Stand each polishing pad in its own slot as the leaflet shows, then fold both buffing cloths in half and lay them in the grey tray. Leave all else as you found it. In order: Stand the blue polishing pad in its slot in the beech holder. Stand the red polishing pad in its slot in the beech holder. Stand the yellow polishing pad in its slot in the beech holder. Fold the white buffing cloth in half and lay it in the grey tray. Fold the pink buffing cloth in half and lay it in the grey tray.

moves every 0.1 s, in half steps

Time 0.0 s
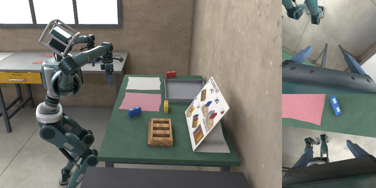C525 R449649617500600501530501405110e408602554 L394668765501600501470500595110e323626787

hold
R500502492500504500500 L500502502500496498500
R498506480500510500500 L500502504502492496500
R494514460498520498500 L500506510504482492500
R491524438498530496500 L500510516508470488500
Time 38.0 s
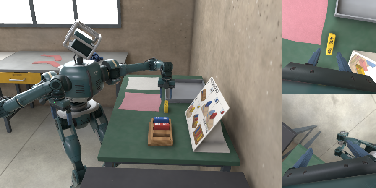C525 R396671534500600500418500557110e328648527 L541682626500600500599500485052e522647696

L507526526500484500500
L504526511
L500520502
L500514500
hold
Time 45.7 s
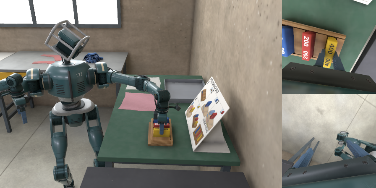C525 R340671542500600500442500582110e274648559 L527690538500600500495500400025e502648608

L500526502
L500516500
hold
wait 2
L500500500500500500500
hold
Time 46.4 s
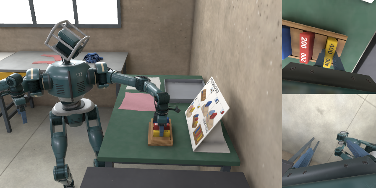C525 R340671542500600500442500582110e274648559 L527694538500600500496500400025e503650608

hold
hold
L500502500500500500527
hold
hold
hold
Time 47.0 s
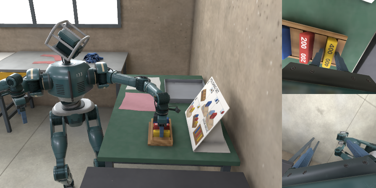C525 R340671542500600500442500582110e274648559 L527694538500600500496500400044e503650609

hold
hold
L500496500
L500490500
L500478500
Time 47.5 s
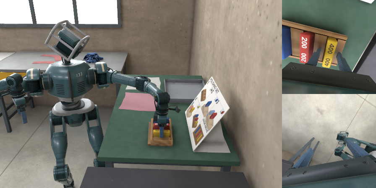C525 R340671542500600500442500582110e274648559 L527693538500600500496500400052e503649609

L500460500
R502502502500500500484 L498444500500500500504
R511504504 L493438507
R528508510500502500467e514490488 L486446516500498500509
R547512517500506500500e525478480 L474466530500494500500
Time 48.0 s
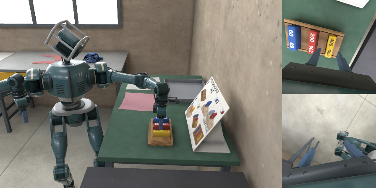C525 R341672542500600500443500582096e276647558 L526682539500600500496500400052e503644609

R567518526500508500473e538466472 L460488543500492500512
R584522531500508500500e553460463 L452508554500490502500
R594526534498510500500e572470454 L445518561502488502500
R599528537498512500500 L440522566502486502500
R599528537500510498500 L439522564500486502500
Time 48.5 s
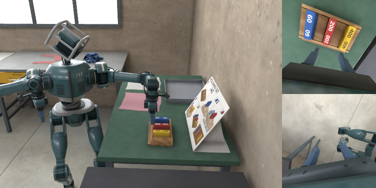C525 R364678551499600500450500587064e292640547 L513681554501600500506500400064e510648625

R601528537500510498500 L440522566500488502500
R599528535500510498500 L442522566500488502500
R601528537500510498500 L440524566502488502500
R599526537500510498500e609496483 L439522564502488502500
R599526537500512498500e610498491 L439522564500486502500
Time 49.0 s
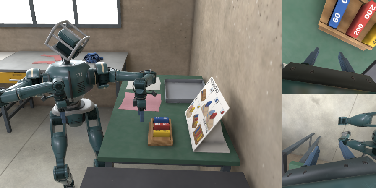C525 R388684560500600500457500590064e320639539 L499686569501600500515500401064e514651641

R599526535500512498500e603498498 L441522564500486502500
R601530537500510498500e608506505 L440524566500488502500
R597528535498510498500 L441522564502488502500
R584524533500508498500 L448518557502490502500
R569518526500506498500 L457514545500492500500
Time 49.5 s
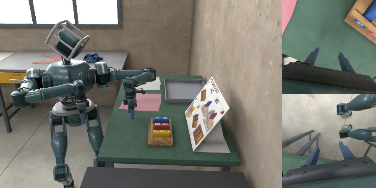C525 R413691570499600500467500594064e346640541 L484692585500600500527500404064e514650653

R549512517500506498500 L470510531500494500500
R530508509 L483506519
L491504507
R502500500500500500500
L500500500
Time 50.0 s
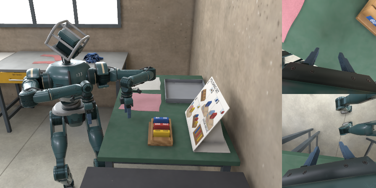C525 R422694573500600500470500595064e354641543 L478694591501600500530500405064e514650656

hold
hold
R500500500
B498502505
B493505516
B487510530
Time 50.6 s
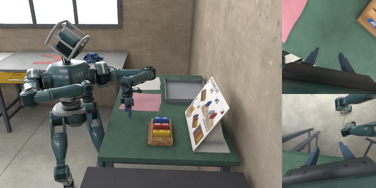C525 R423694574500600500469500595064e356641544 L479694592500600500531500405064e514650660

B480514544
B475518556
B471520565
B468522572
B466523575
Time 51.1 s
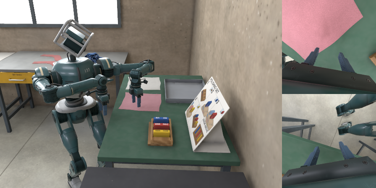C525 R441694602500600500449500586064e381641557 L492694632500600500551500414064e512650703

B465524577
B465524578
B466523575
B470521567
B474518558
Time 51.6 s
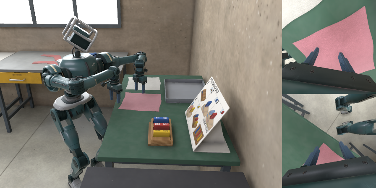C525 R455694641500600500428500569064e410641582 L496694684500600500572500430064e497650758

B479515548
B484511536
B490507523
B497503511
B503503509
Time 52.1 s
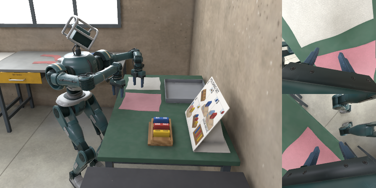C525 R458694659500600500420500560064e419641595 L494694706500600500579500439064e485650779

B508506519
B513511534
B518516548
B521520558
B524523566
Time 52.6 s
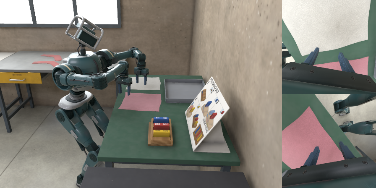C525 R471694669500600500413500550064e441641601 L500694721500600500587500450064e483650793

B526525574
B528526577
B528526578
B527526576
B526524572
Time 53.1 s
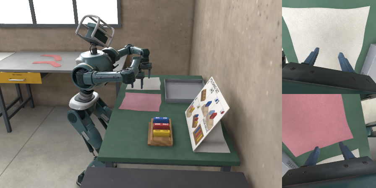C525 R491694695500600500404500527064e483641624 L507694752500600500596500473064e470650820

B523522565
B520519557
B516515545
L499500498500498500500 B512510532
B507505518
